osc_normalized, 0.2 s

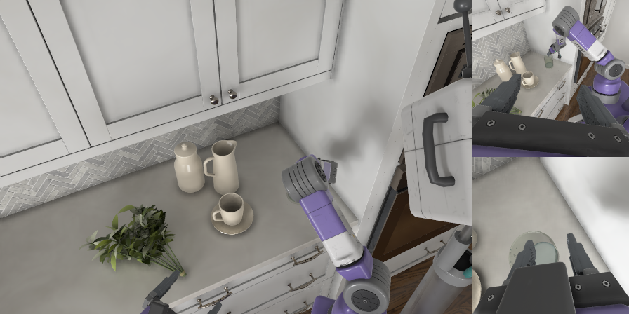R 279 -649 146, 31 -60 -74, -89 -46 0, 54. L 378 85 537, -13 -92 -36, -94 23 -25, 94. Camera 151 367 1304, 26 -63 -73, -94 -35 -4

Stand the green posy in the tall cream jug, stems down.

[0.066, 0.064, 0.183, 0.007, -0.016, 0.047, -0.16, 0.000, 0.000, 0.000, 0.000, 0.000, 0.000, -1.00]
